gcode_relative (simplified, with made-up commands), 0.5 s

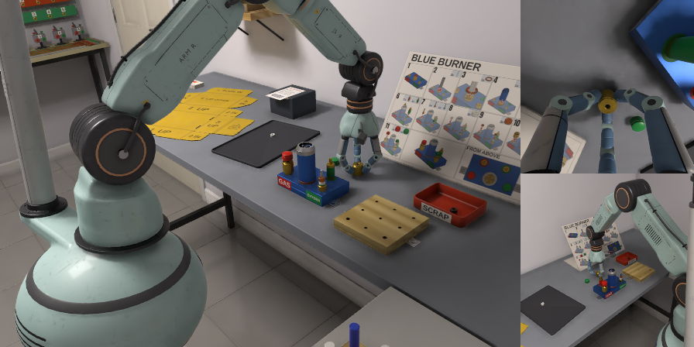R 513 -162 880, -1 0 -100, -6 100 0, 22, tips 0 -19 147, 17 10 146, -16 9 146. Base. Camera -367 -664 1404, 64 61 -46, 65 -75 -9

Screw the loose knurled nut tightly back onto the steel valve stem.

G91 G1 X-20.0 Y0.2 Z54.2 A0.0 B0.0 C0.0 S7.3
M100 (middle) 0.2 -0.6 0.9
